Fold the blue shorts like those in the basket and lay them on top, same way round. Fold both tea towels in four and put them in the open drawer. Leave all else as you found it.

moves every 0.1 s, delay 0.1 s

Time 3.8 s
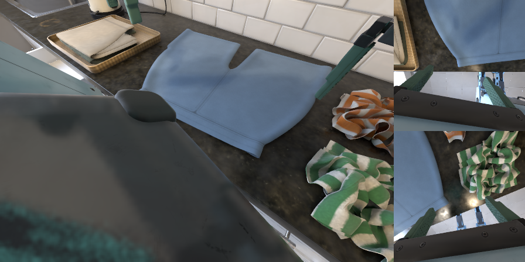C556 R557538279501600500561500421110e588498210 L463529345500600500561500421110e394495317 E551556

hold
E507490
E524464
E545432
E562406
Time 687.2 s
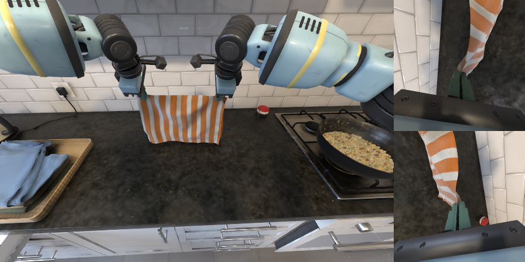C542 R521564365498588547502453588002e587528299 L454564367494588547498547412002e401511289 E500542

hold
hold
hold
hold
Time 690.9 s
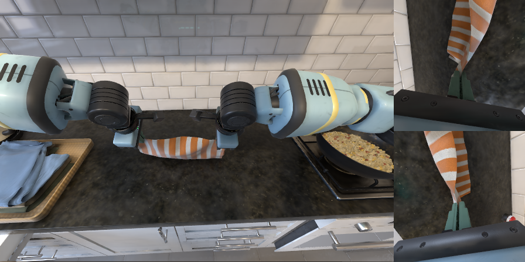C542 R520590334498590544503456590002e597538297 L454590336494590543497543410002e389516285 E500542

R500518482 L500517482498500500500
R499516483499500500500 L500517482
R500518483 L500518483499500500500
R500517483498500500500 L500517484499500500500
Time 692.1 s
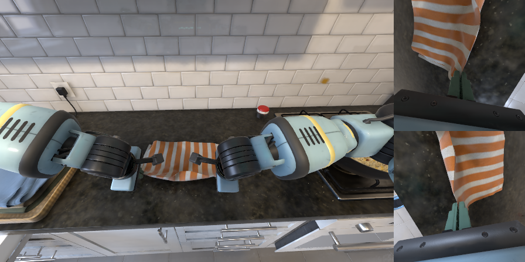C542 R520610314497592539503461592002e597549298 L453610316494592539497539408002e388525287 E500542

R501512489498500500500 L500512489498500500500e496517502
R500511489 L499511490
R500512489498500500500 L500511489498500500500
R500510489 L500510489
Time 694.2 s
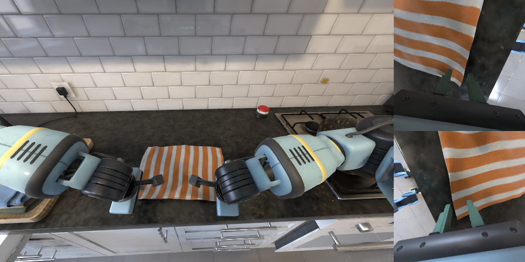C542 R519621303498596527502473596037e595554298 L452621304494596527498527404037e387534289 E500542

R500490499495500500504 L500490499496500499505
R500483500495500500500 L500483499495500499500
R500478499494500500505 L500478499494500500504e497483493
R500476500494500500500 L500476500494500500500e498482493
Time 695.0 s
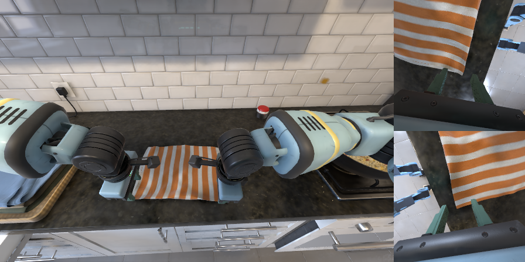C542 R519606302497599513509487599055e597546298 L453606306498599513492513401055e383524284 E500542

R496485501497513502505 L504485532496514497505
R496486501497514502500 L505486539497514497500
R495487501497513502500 L505488540497514497500
R497492501498508501500 L503492526498509498500
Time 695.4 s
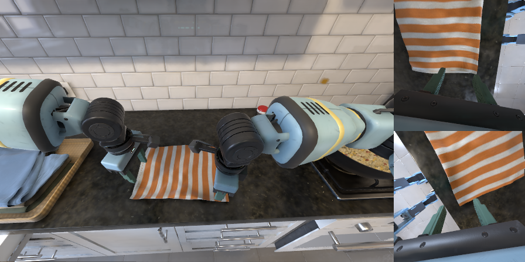C542 R517600303496599509529492595060e596544298 L455600320504600507472508404060e386525286 E500542

hold
L500500500
hold
hold
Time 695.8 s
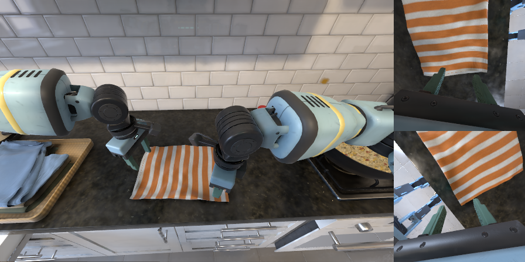C542 R517598303496600508533493594060e596543298 L456598325506600505467507406060e386525286 E500542

hold
R492501499500508500500 L507501514500507500500e511498508
R485501498500516501503 L515501526499515500503
R483502499499518501500 L518502530498519501500
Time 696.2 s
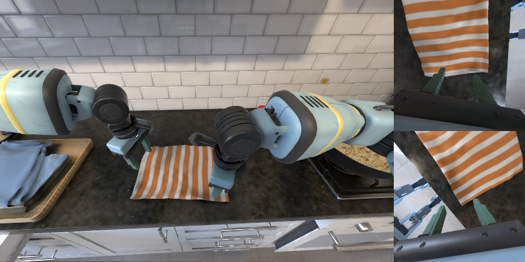C542 R514599303496600509541493591060e592543300 L458598329506600505460507409061e391525290 E500542

R483503501499518501500 L517503529499519501500
R483503500499518501500e481499506 L516503526499518501500
R484504500499518501500e482499505 L516504524499518500500
R484504501499519501500 L516504522499519500500
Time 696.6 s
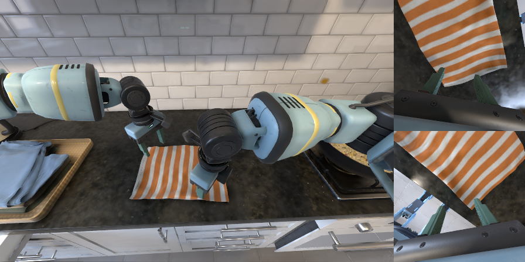C542 R507600302497600508564496577063e584543302 L465600340506600500436504423063e402529297 E500542

R485504502499519501503 L515505519499519501503
R486505502499518501500 L514505515499518501500
R486506502499518501500 L513505512500518500500e519505508
R486506503499516500500 L512506510500517500500e518504507
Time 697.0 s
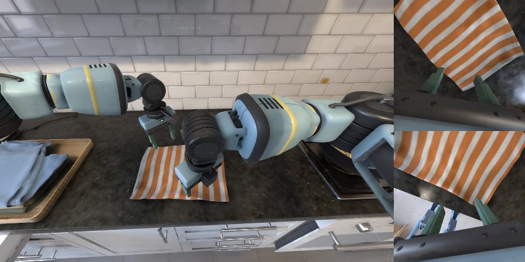C542 R501602303498600507583498556066e578545304 L472602348505600497417502444066e412533302 E500542

R486506504499515500500 L512507508500515500500
R487508505500514500500 L512508507500514501500
R487508506500514501500 L512507507500514501500
R488509506500514501500 L512509506500514500500
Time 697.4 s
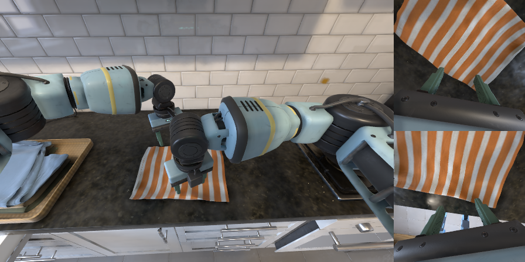C542 R495605305499600507593498535066e571547305 L477605351503600495406501465066e419536304 E500542

R488510507499514500500 L512510505500514500500
R489511508499514500500 L511512503500514500500
R489512509500514501500 L512512502501514500500
R489513509500514501500e489505500 L511513501501514501500
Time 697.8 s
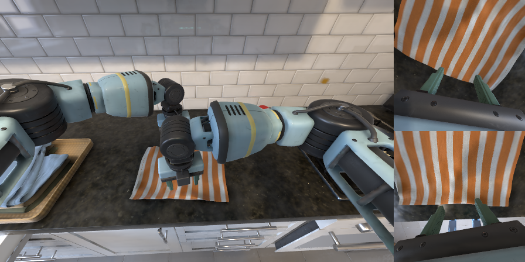C542 R490609308500600506599499514066e566551305 L482609353502600494401501485066e425540306 E500542

R490512508500513500500 L510511500500513501500
R495507506500508500500 L506507499500508500500
L502503500
L500500500500500500500
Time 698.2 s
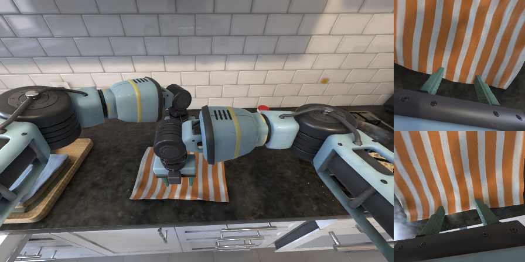C542 R487613311500600505600500499066e563552305 L485613353500600495400500501066e428543306 E500542

hold
R500501500 L500501500
R500507500 L500508500e503501500
R501514500 L501515500e504505500
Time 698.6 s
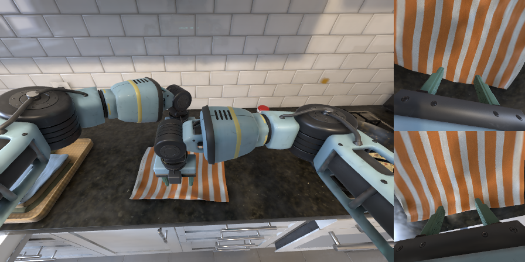C542 R487614312500600505600500499066e563553305 L485614353500600495400500500066e429543306 E500542

R501518500 L501519500e504509501
R501518500 L501520499
R500514500 L500514500
R500510500 L500510500
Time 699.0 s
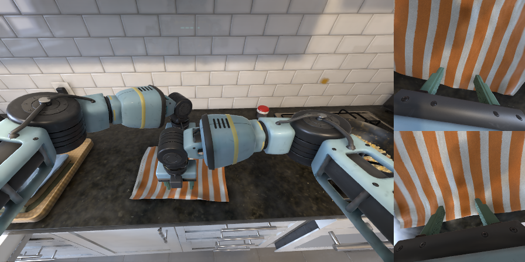C542 R487621312500600505600500499066e563557305 L486622353500600495400500501066e430547307 E500542

R500509499 L500509500
R500508500 L500508500
R500505500 L500505500
hold
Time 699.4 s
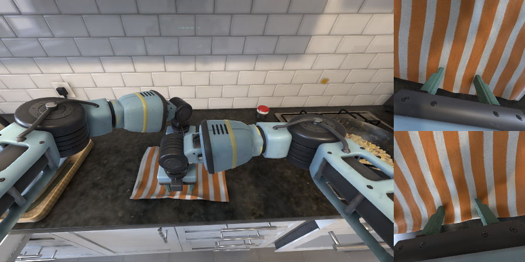C542 R487625312500600505600500499066e563558305 L486625353500600495400500500066e430549307 E500542

hold
R500502500500500500492 L500503500500501500492
hold
hold
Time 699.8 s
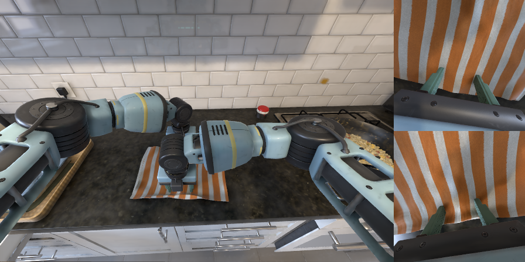C542 R487625312500600506600500499059e563559305 L486625353500600495400500501058e430549307 E500542

hold
R501501501500500500496 L500503500499500500496
hold
hold
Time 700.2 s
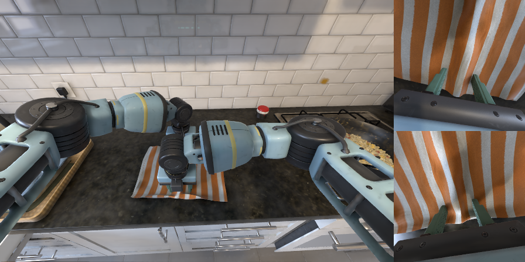C542 R487625312500600506600500499055e563558305 L486625353500600495400500501055e431549307 E500542

R500502500500500500495 L499503500500500501494
hold
hold
R500502500500500500494 L499503499499500500495
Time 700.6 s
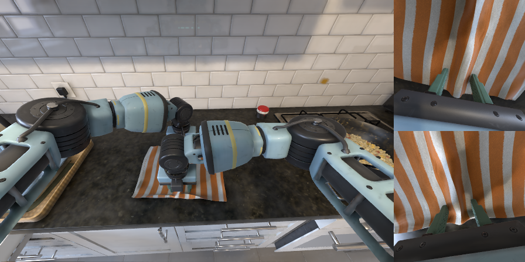C542 R487625312500600506600500499050e563559305 L486625353500600495400500501049e431549307 E500542

hold
hold
R500502500499500500495 L500503500500500500495
hold
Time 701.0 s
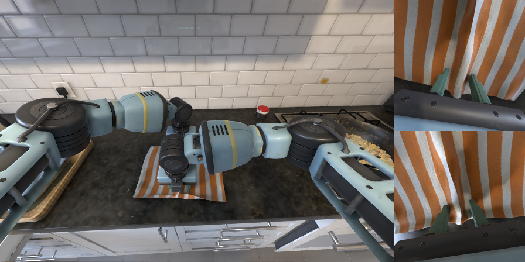C542 R487625312500600506600500499039e563559305 L486625353500600495400500501039e431549307 E500542

hold
R501501501500500500495 L499503499500500500495
hold
hold
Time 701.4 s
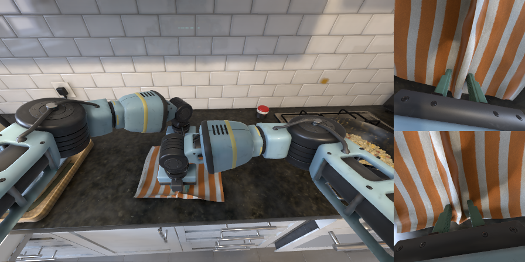C542 R487625312500600505600500499034e563559305 L486625353500600495400500501034e430549307 E500542

R500502500 L499503500499500501500
R500502500500500500495 L499503500499500501494
hold
hold
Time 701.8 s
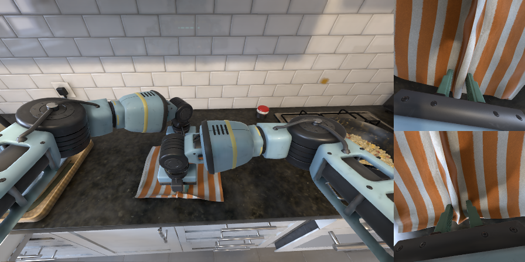C542 R487625312500600505600500500030e563559305 L486625353500600495400500501029e431549307 E500542

hold
R500501500500500500494 L499503499500500500495
hold
hold
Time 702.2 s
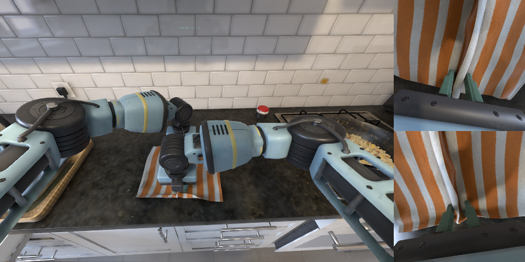C542 R487625312500600505600500500024e563559305 L486625353500600495400500501024e430549307 E500542

hold
R500502501500500500495 L500503500499500500495
hold
hold
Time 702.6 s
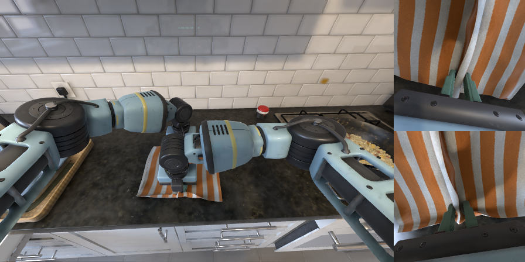C542 R487625312500600505600500500019e563559305 L486625353500600495400500501019e430549307 E500542

hold
R500501500500501500494 L499503500500500500494
hold
R500502500500500500500
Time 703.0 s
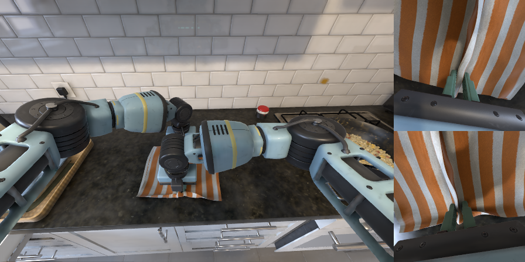C542 R487625312500600505600500499014e563559305 L486625353500600495400500501015e430549307 E500542

hold
R500502500500500500495 L500503500499500501494
hold
hold
hold
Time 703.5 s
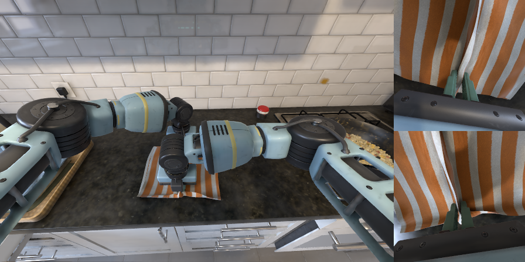C542 R487625312500600505600500499009e563559305 L486625353500600495400500501013e431549307 E500542

R501502500500500500497 L499503499500500500493
hold
R501502501500500500504
hold
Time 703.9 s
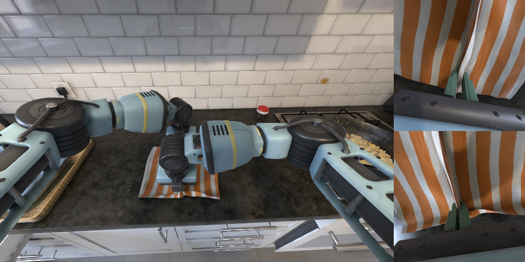C542 R487625312500600506600500499004e563559305 L486625353500600495400500501012e431549307 E500542

R501502500500500500495 L500503500499500500494
hold
hold
hold
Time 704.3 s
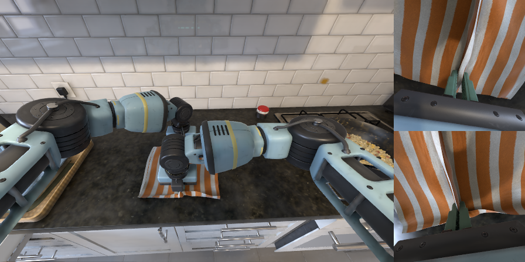C542 R487625312499600506600501499003e563559305 L486625353500600495400500501012e431549307 E500542

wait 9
L499502499500500500510
L500500499500500500518
L500499500
L500499500
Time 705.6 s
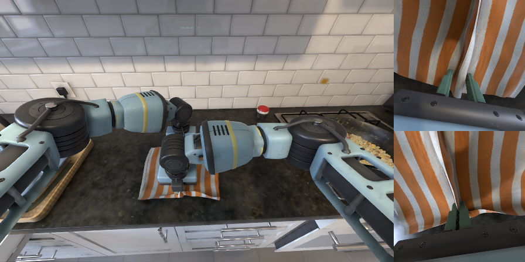C542 R487625312499600506600501499003e563559305 L486625353500600495400500501030e430549307 E500542

L500499497499500500500
L500499493498500500500
L500499492498500500500
L500500492498500500503
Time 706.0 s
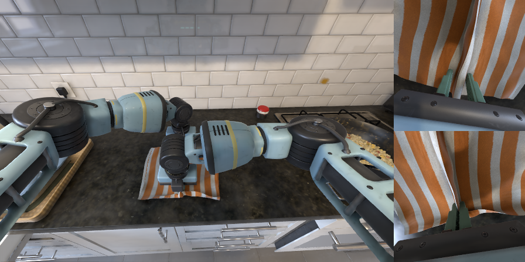C542 R487625312499600506600501499003e563559305 L486624351500600493400500501030e429548307 E500542

L501500492497500500500
L501501493
L501504495
L500506498499500500500e502500500
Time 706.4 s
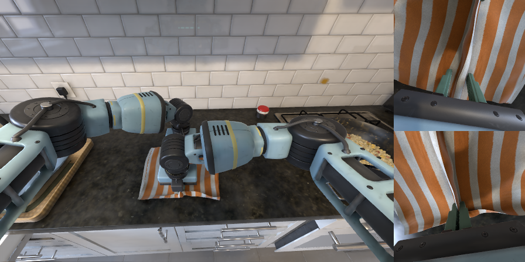C542 R487625312499600506600501499003e563559305 L486625348500600490400500501033e428549307 E500542

L500505500
hold
hold
L500504500500501500492
hold
